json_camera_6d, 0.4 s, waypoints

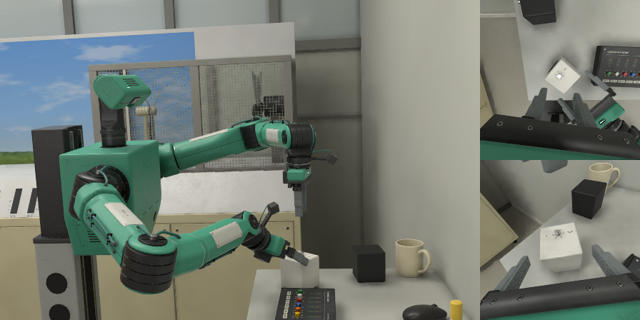R 132 269 1544, 62 46 63, 69 7 -72, 110. L 171 140 1566, 5 99 14, -29 15 -95, 45. Camera 586, -5 -99 -14
{"right": {"position": [0.132, 0.269, 1.544], "rotation": [0.376, -0.886, 0.273, 0.687, 0.069, -0.723], "gripper": 0.110}, "left": {"position": [0.171, 0.140, 1.566], "rotation": [0.957, -0.006, -0.289, -0.285, 0.149, -0.947], "gripper": 0.045}}

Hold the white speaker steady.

{"right": {"position": [0.154, 0.303, 1.569], "rotation": [0.375, -0.886, 0.272, 0.686, 0.068, -0.724], "gripper": 0.110}, "left": {"position": [0.173, 0.166, 1.569], "rotation": [0.957, -0.006, -0.289, -0.285, 0.150, -0.947], "gripper": 0.045}}
